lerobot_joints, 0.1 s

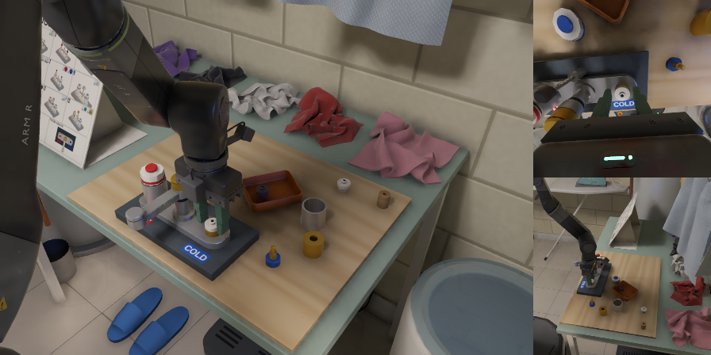R joints -29 47 96 0 37 25, 489 166 74, 0 0 -100, 7 -100 0, 38. Torso joints 484. Base. Camera 119 -284 619, 59 52 -61, 66 -75 1
{"j1.pos": -29.2, "j2.pos": 46.7, "j3.pos": 96.4, "j4.pos": 0.1, "j5.pos": 37.0, "j6.pos": 25.4, "grip.pos": 35, "t1.pos": 484.1, "forward.pos": 0.0, "left.pos": 0.0, "turn_left.pos": 0.0}

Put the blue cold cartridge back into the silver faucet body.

{"j1.pos": -29.1, "j2.pos": 46.4, "j3.pos": 96.2, "j4.pos": 0.1, "j5.pos": 37.5, "j6.pos": 25.4, "grip.pos": 35, "t1.pos": 484.2, "forward.pos": 0.2, "left.pos": 0.2, "turn_left.pos": 0.0}
